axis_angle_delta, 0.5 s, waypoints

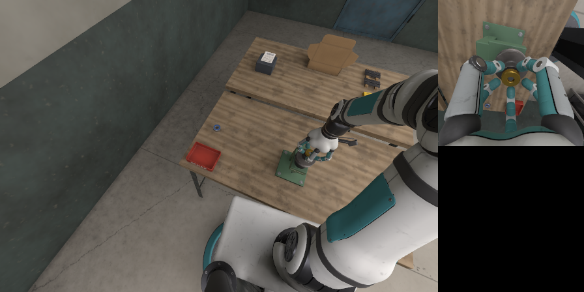R 467 -35 247, 0 1 -100, -66 75 0, 45, tips 0 -32 146, 29 -10 146, 18 25 146, -18 24 146, -29 -9 146. Camera 5 209 924, 47 16 -87, 33 -94 0

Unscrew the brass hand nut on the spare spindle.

position: 0.0 0.0 0.0; rotation: 0.00 0.01 -1.00 60.9; gripper: 4.8; thumb: 0.0 0.0 0.0; index: 0.2 -0.1 0.0; middle: 0.1 0.2 0.1; ring: -0.2 0.2 0.0; little: -0.2 -0.1 0.0
